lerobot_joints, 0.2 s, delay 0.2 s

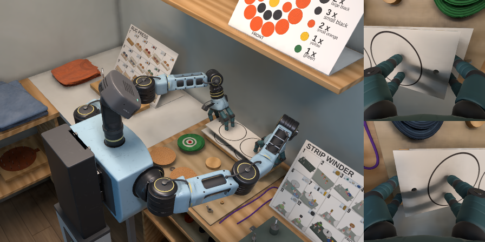R joints 84 23 -72 43 91 -89 -71, 639 -181 96, 3 31 -95, -1 95 31, 78, tips 18 -47 131, 19 47 131, -19 47 131, -19 -48 131. L joints 92 12 -93 39 -72 80 115, 640 86 97, 3 -31 -95, 0 95 -31, 78, tips 19 49 131, 19 -45 131, -19 -45 131, -19 48 131. Torso joints 611. Base. Camera -401 -913 1257, 49 61 -63, 78 -62 1
{"right_j1.pos": 84.0, "right_j2.pos": 22.8, "right_j3.pos": -71.7, "right_j4.pos": 42.9, "right_j5.pos": 90.9, "right_j6.pos": -89.0, "right_j7.pos": -71.4, "right_grip.pos": 70, "right_thumb_x.pos": 18.5, "right_thumb_y.pos": -47.3, "right_thumb_z.pos": 131.2, "right_index_x.pos": 18.6, "right_index_y.pos": 46.6, "right_index_z.pos": 131.3, "right_middle_x.pos": -18.6, "right_middle_y.pos": 46.6, "right_middle_z.pos": 131.3, "right_ring_x.pos": -18.6, "right_ring_y.pos": -47.8, "right_ring_z.pos": 130.8, "left_j1.pos": 92.1, "left_j2.pos": 11.9, "left_j3.pos": -92.9, "left_j4.pos": 38.6, "left_j5.pos": -71.8, "left_j6.pos": 80.2, "left_j7.pos": 115.4, "left_grip.pos": 70, "left_thumb_x.pos": 18.5, "left_thumb_y.pos": 48.9, "left_thumb_z.pos": 131.3, "left_index_x.pos": 18.6, "left_index_y.pos": -45.3, "left_index_z.pos": 131.1, "left_middle_x.pos": -18.6, "left_middle_y.pos": -45.3, "left_middle_z.pos": 131.1, "left_ring_x.pos": -18.6, "left_ring_y.pos": 48.4, "left_ring_z.pos": 130.7, "t1.pos": 610.7, "forward.pos": 0.0, "left.pos": 0.0, "turn_left.pos": 0.0}

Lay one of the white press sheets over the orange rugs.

{"right_j1.pos": 85.4, "right_j2.pos": 24.7, "right_j3.pos": -70.8, "right_j4.pos": 48.2, "right_j5.pos": 91.2, "right_j6.pos": -91.1, "right_j7.pos": -67.5, "right_grip.pos": 68, "right_thumb_x.pos": 19.1, "right_thumb_y.pos": -45.5, "right_thumb_z.pos": 131.2, "right_index_x.pos": 18.6, "right_index_y.pos": 46.3, "right_index_z.pos": 131.3, "right_middle_x.pos": -18.6, "right_middle_y.pos": 46.3, "right_middle_z.pos": 131.2, "right_ring_x.pos": -18.6, "right_ring_y.pos": -45.5, "right_ring_z.pos": 131.7, "left_j1.pos": 94.6, "left_j2.pos": 15.7, "left_j3.pos": -92.4, "left_j4.pos": 44.8, "left_j5.pos": -71.4, "left_j6.pos": 81.6, "left_j7.pos": 118.2, "left_grip.pos": 68, "left_thumb_x.pos": 18.5, "left_thumb_y.pos": 47.4, "left_thumb_z.pos": 131.5, "left_index_x.pos": 18.6, "left_index_y.pos": -44.9, "left_index_z.pos": 131.1, "left_middle_x.pos": -18.6, "left_middle_y.pos": -44.9, "left_middle_z.pos": 131.1, "left_ring_x.pos": -18.6, "left_ring_y.pos": 45.0, "left_ring_z.pos": 131.1, "t1.pos": 610.8, "forward.pos": -0.1, "left.pos": 0.0, "turn_left.pos": 0.0}
